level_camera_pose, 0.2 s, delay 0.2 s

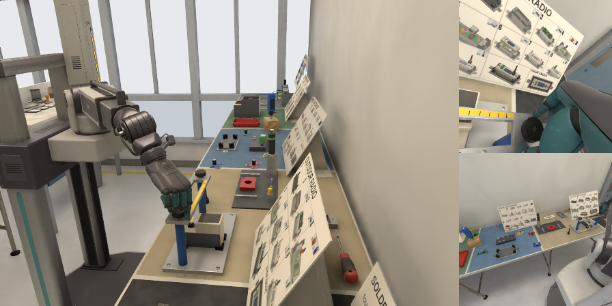R -138 419 750, -1 100 0, 76 1 -65, 24, tips 15 18 122, 15 77 123, 6 36 86, -9 31 78, -18 32 70. Base. Camera 587, -1 34 94, 100 3 0
R465605437499600500576501435024t500500500i500500500m500500500r500500500l500500500 B500500500

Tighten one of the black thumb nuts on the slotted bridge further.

R465605437500600500600500508014t500510500i500496500r500500499l500500501
